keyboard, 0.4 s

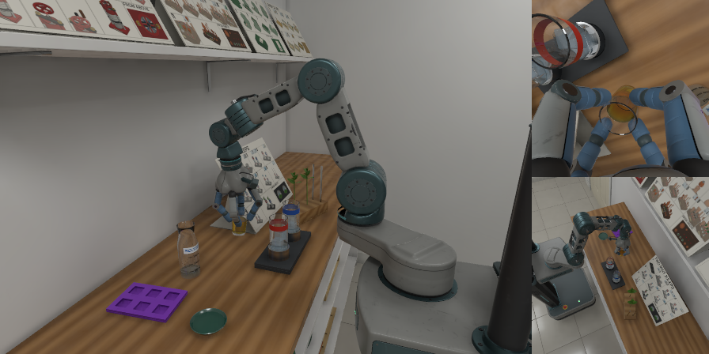R -86 417 922, 9 99 9, -99 8 9, 40, tips 0 -29 156, 29 0 156, 0 30 156, -30 0 157. Base. Camera 564, -1 31 95, 100 2 0

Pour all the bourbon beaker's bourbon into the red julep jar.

> d38 r63 s12 k5 e7 j7 x15
